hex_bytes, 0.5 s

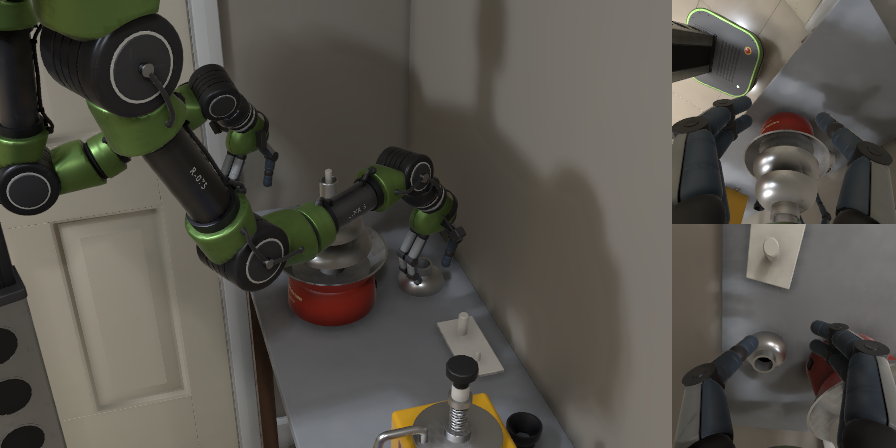R 149 997 1326, -2 100 -2, -82 -2 -57, 57, tips 0 -38 146, 12 37 147, -12 36 146. L -181 908 1462, -1 100 -3, 63 3 77, 71, tips 0 45 145, 12 -43 147, -12 -43 147. Camera 1101, -1 56 83, 100 2 0

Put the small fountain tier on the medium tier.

6F37658378008008008BD8008008008008008008008008008008008008008008006F5800800800800800800800800800
